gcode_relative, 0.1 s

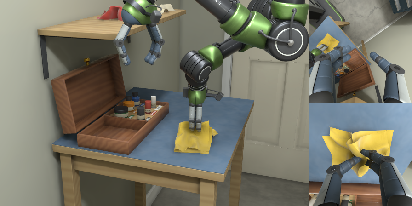R 338 84 53, 0 0 -100, -12 99 0, 0, tips 0 -6 142, 12 9 145, -12 8 145. L 430 372 341, 5 0 -100, 71 71 3, 45, tips 0 31 146, 12 -30 146, -12 -31 146. Base. Camera 92 1270 559, 30 -90 -33, -95 -31 0

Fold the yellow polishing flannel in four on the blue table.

T1 G91 G1 X0.3 Y0.0 Z11.2 A0.0 B0.0 C1.7 S0.5
T2 G91 G1 X0.0 Y0.0 Z0.0 A0.0 B0.0 C0.0 S45.2
